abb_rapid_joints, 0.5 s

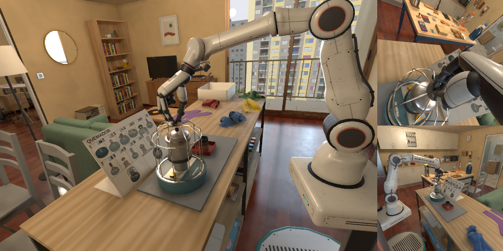R joints 15 12 92 14 61 -72, 670 -55 1139, 0 0 -100, 89 45 0, 6, tips 22 50 177, 34 77 178, 9 77 179, -15 61 79, -31 59 72. Torso joints 527. Camera 455 656 1426, 20 -89 -40, -98 -18 -8
MoveAbsJ [15.0,11.5,91.6,14.2,60.7,-72.2], vmax, fine, tool0;
g_MoveTo 5.6;
Set_thumb [21.8,50.0,176.5];
Set_index [33.7,76.7,177.9];
Set_middle [8.7,77.0,178.5];
Set_ring [-14.8,61.0,79.5];
Set_little [-31.5,59.1,71.8];
Set_torso [526.7];

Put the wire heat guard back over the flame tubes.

MoveAbsJ [15.1,11.6,91.4,13.9,61.2,-72.0], vmax, fine, tool0;
g_MoveTo 10.6;
Set_thumb [21.8,48.1,176.5];
Set_index [34.0,79.9,177.9];
Set_middle [8.7,79.7,178.5];
Set_ring [-14.3,60.7,79.2];
Set_little [-30.9,59.1,71.7];
